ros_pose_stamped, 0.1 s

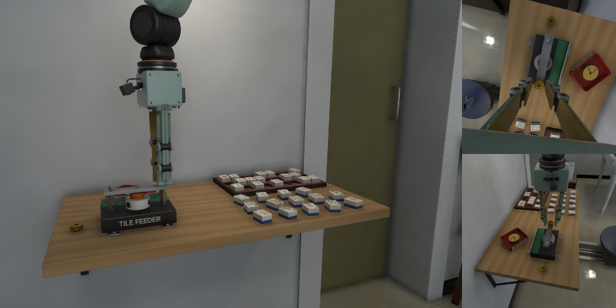R 705 551 116, 0 0 -100, 100 7 0, 38. Camera -105 684 312, 92 -36 -18, -36 -93 0
pose: {position: {x: 0.7052, y: 0.5508, z: 0.1164}, orientation: {x: -0.680, y: -0.733, z: 0.001, w: 0.001}}
gripper: {position: 0.0383}

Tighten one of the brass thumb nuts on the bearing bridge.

pose: {position: {x: 0.7053, y: 0.5509, z: 0.1173}, orientation: {x: -0.546, y: -0.838, z: 0.001, w: 0.001}}
